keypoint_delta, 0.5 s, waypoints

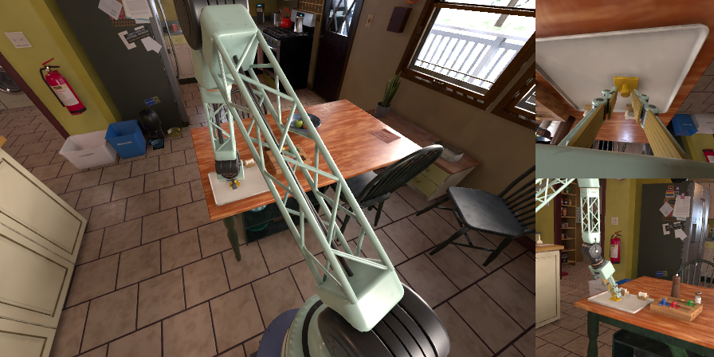R -189 788 770, -9 82 56, -99 0 -16, 36. Camera 838, 0 71 70, 100 0 0

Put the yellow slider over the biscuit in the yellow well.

R500500500484500497516500503
